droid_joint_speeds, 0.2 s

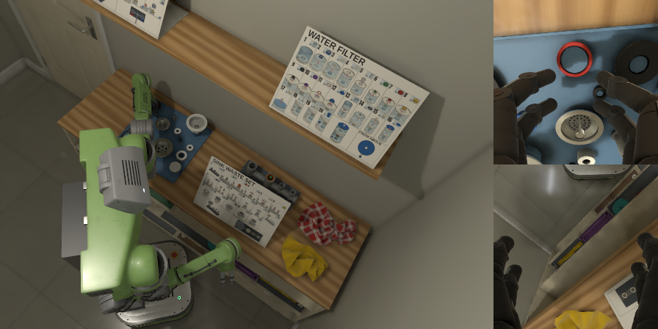R joints -11 -50 87 82 105 165 26, 361 -140 161, 0 0 -100, 0 100 0, 126, tips 18 -74 147, 18 74 147, -18 74 147, -18 -74 147. L joints 87 33 34 22 145 110 -80, 110 761 57, 0 -2 -100, 73 68 -1, 42, tips 18 29 147, 18 -29 147, -18 -29 147, -18 29 147. Torso joints 755. Base. Camera 199 -472 1775, 19 43 -88, 97 -20 12

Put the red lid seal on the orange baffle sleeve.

[0.01, 0.00, 0.00, 0.00, 0.00, 0.00, -0.01, 0.00, 0.000, 0.000, 0.000, 0.000, 0.000, 0.000, 0.000, 0.000, 0.000, 0.000, 0.000, 0.000, 0.13, 0.46, -0.56, -0.14, 0.19, -0.40, 0.13, 0.66, 0.000, 0.000, 0.000, 0.000, 0.000, 0.000, 0.000, 0.000, 0.000, 0.000, 0.000, 0.000, 0.000, 0.000, 0.000, 0.00]
